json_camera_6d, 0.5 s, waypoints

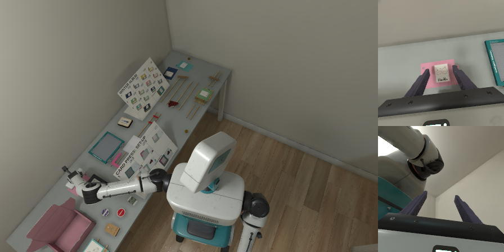R 341 390 1193, -12 -85 -52, 93 -28 25, 90. L -752 363 1516, -38 27 88, 47 -76 44, 75. Base. Camera 1487, -6 -53 -85
{"right": {"position": [0.341, 0.390, 1.193], "rotation": [0.356, 0.452, -0.818, 0.927, -0.282, 0.248], "gripper": 0.090}, "left": {"position": [-0.752, 0.363, 1.516], "rotation": [-0.792, -0.587, -0.166, 0.474, -0.764, 0.438], "gripper": 0.075}, "base": [0.000, 0.000, 0.000]}

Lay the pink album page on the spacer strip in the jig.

{"right": {"position": [0.341, 0.390, 1.193], "rotation": [0.356, 0.452, -0.818, 0.927, -0.281, 0.248], "gripper": 0.090}, "left": {"position": [-0.757, 0.380, 1.549], "rotation": [-0.792, -0.588, -0.166, 0.475, -0.763, 0.439], "gripper": 0.075}, "base": [0.000, 0.000, 0.000]}
